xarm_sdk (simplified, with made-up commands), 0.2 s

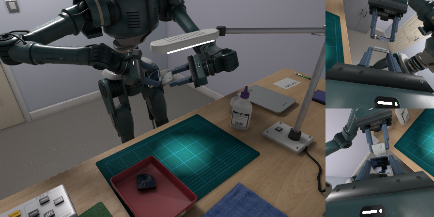R 390 -178 195, 21 83 -52, 73 -48 -49, 52. L 421 -125 181, -67 -67 -31, -72 52 46, 41. Camera 963 -658 535, -63 56 -54, 68 73 -3
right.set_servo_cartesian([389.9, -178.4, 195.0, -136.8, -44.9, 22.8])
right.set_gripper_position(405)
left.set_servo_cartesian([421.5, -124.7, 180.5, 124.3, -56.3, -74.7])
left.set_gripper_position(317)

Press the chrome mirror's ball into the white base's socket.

right.set_servo_cartesian([404.6, -165.1, 201.0, -136.7, -44.9, 22.8])
right.set_gripper_position(328)
left.set_servo_cartesian([421.6, -124.6, 180.4, 124.1, -56.4, -74.6])
left.set_gripper_position(257)
